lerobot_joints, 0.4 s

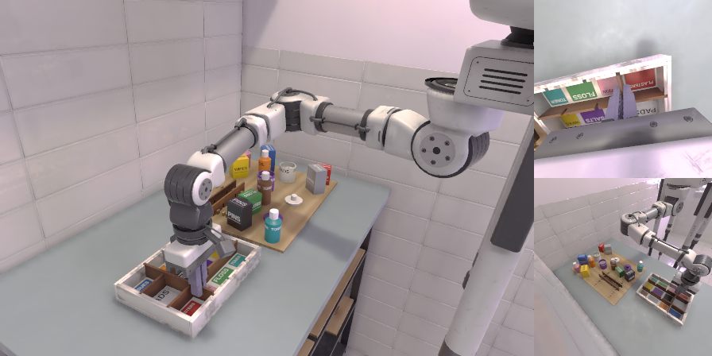R joints 9 88 -99 110 88 -83 -89, 556 327 46, -5 -2 -100, -16 99 -1, 4. Torso joints 662. Base. Camera 140 711 562, 52 -74 -44, -80 -60 6
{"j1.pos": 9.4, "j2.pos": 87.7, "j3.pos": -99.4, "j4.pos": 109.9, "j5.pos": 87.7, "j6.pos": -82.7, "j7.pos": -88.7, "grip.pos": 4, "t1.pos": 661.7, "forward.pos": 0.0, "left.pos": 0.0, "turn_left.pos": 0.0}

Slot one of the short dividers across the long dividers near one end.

{"j1.pos": 9.3, "j2.pos": 87.0, "j3.pos": -100.1, "j4.pos": 109.4, "j5.pos": 86.8, "j6.pos": -82.2, "j7.pos": -89.0, "grip.pos": 0, "t1.pos": 661.7, "forward.pos": -0.3, "left.pos": 0.1, "turn_left.pos": 0.0}
